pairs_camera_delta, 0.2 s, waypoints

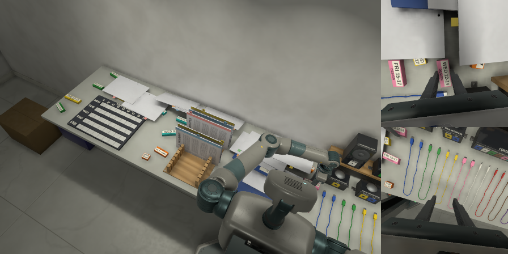R 906 466 1115, -2 64 77, 95 26 -19, 54. L 708 328 1508, -2 64 77, 44 -68 58, 35. Base. Camera 1387, 2 -63 -77

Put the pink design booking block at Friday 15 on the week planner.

R: position x=-33 y=-9 z=+31 rotation rx=+0.4 ry=-5.7 rz=-6.7 | L: position x=+0 y=-13 z=-16 grip=-10 | base forward=+0 left=+0 turn_left=+0.0
